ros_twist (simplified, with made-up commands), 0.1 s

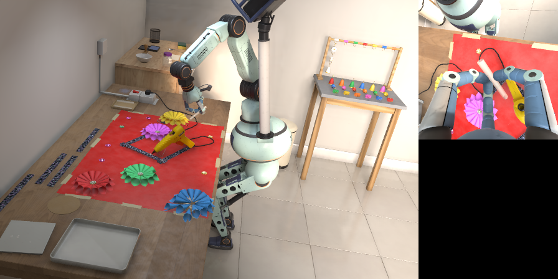R 216 250 933, -40 -33 -86, 26 86 -45, 6, tips 0 -8 132, 16 9 133, -6 3 133. Base. Camera 75 2082 1722, 4 -89 -45, -99 -10 13

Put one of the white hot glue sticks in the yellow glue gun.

twist: {linear: {x: -0.030, y: 0.042, z: 0.001}, angular: {x: 0.00, y: 0.00, z: 0.00}}
gripper: {position: 0.000}
thumb: {thumb_x: 0.000, thumb_y: 0.000, thumb_z: 0.000}
index: {index_x: 0.000, index_y: 0.000, index_z: 0.000}
middle: {middle_x: 0.000, middle_y: 0.000, middle_z: 0.000}
cmd_vel: {linear: {x: 0.000, y: 0.000}, angular: {z: 0.00}}
